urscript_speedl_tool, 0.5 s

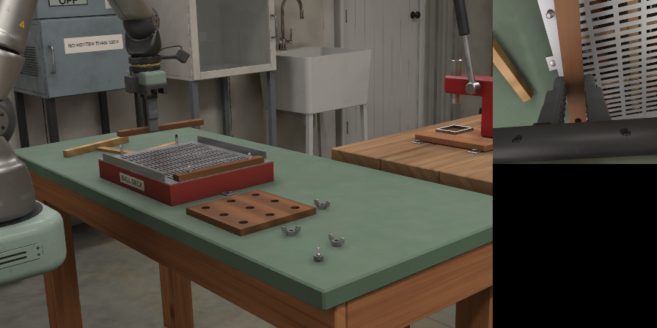R -222 269 1488, 1 100 1, 50 0 -86, 19. Base. Camera 369, -1 24 97, 100 5 0

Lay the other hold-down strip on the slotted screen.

speedl(in_tool([-0.041, -0.017, 0.026, 0.00, -0.01, -0.20]), a=5)
rq_move(255)
set_base([0.000, 0.000, 0.000])
